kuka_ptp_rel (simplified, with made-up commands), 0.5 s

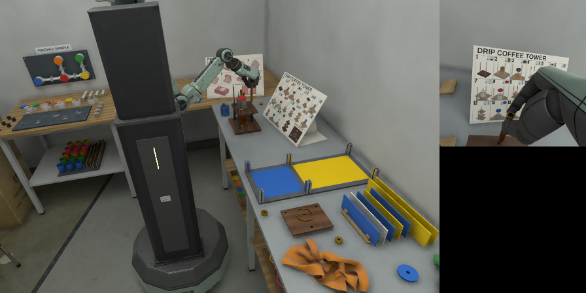R joints 66 13 113 -12 -84 46, 309 -544 257, 33 -14 -93, -32 -95 3, 1, tips 20 41 148, 22 69 150, 8 55 76, -13 51 67. Torso joints 726. Base. Camera -1233 -145 885, 83 -10 -54, -17 -98 -7

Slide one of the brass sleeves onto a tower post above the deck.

PTP_REL {A1 0.01, A2 -1.70, A3 -2.80, A4 -0.15, A5 4.40, A6 0.98}
GRIP(0.6)
